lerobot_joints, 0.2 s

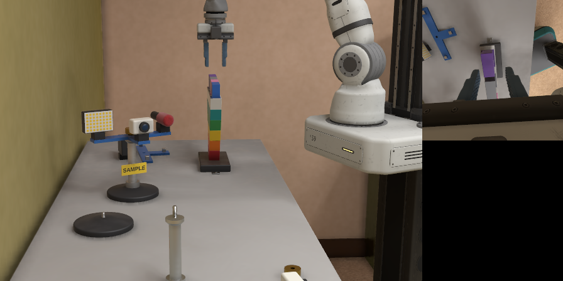R joints 62 17 108 0 55 51, 281 -425 305, -1 0 -100, -92 39 1, 42. Torso joints 548. Base. Camera 1187 1431 533, -42 -88 -22, -90 43 0
{"j1.pos": 62.3, "j2.pos": 17.1, "j3.pos": 107.8, "j4.pos": -0.4, "j5.pos": 55.3, "j6.pos": 51.1, "grip.pos": 38, "t1.pos": 547.6, "forward.pos": 0.0, "left.pos": 0.0, "turn_left.pos": 0.0}

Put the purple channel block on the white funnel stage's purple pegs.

{"j1.pos": 61.8, "j2.pos": 18.2, "j3.pos": 106.7, "j4.pos": -0.5, "j5.pos": 55.2, "j6.pos": 51.1, "grip.pos": 38, "t1.pos": 547.6, "forward.pos": -0.1, "left.pos": 0.0, "turn_left.pos": 0.0}
